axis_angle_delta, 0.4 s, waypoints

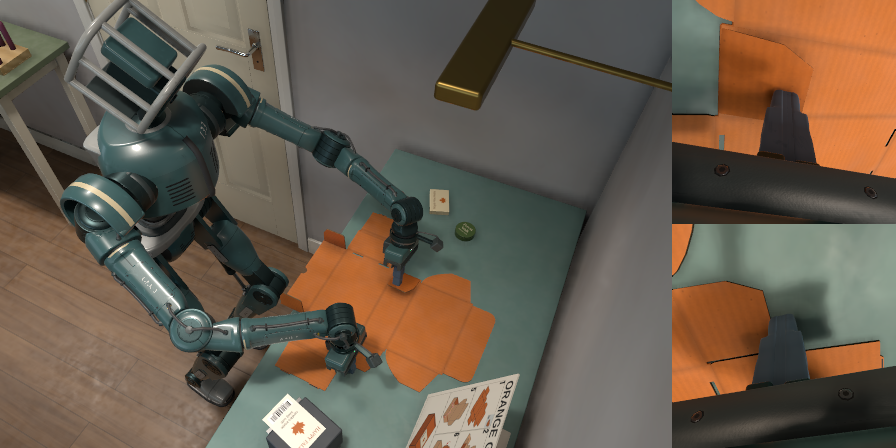R 600 -145 813, 10 1 -99, -1 -100 -1, 0. L 603 118 831, 8 -30 -95, -5 -95 30, 0. Base. Camera 867 -659 2061, -31 55 -78, 89 46 -3

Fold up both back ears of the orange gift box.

right position: 0.1 0.0 0.0; rotation: 0.93 -0.35 0.10 0.2
left position: 0.0 0.0 -0.6; rotation: 0.46 -0.88 0.13 0.1
base: 0.0 0.0 0.0
